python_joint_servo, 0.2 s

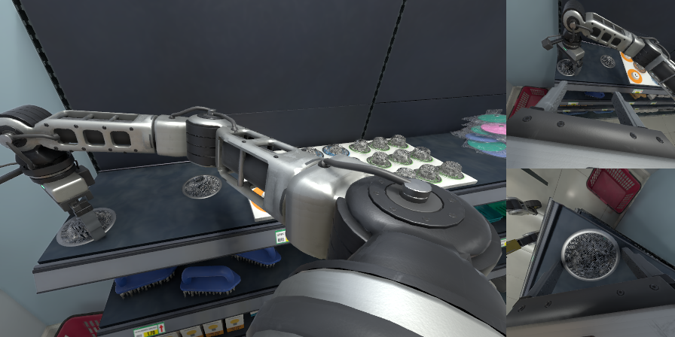R joints 85 24 -79 65 -98 97 134, 559 -151 1036, 0 0 -100, 100 -5 0, 110. L joints 97 45 -67 129 -93 58 38, 374 -5 1247, 38 -73 -57, -84 -53 12, 83. Torso joints 479. Base. Head -58 33. Camera 87 -76 1372, 45 -71 -54, -85 -53 0
right.servo_j([1.490, 0.413, -1.374, 1.143, -1.705, 1.689, 2.333])
right.gripper.move(0.110)
left.servo_j([1.696, 0.777, -1.165, 2.248, -1.617, 1.019, 0.661])
left.gripper.move(0.083)
torso.move(0.479)
base.move(0.000, 0.000, 0.000)
head.move(-1.011, 0.576)

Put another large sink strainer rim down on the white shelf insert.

right.servo_j([1.483, 0.414, -1.376, 1.143, -1.709, 1.682, 2.333])
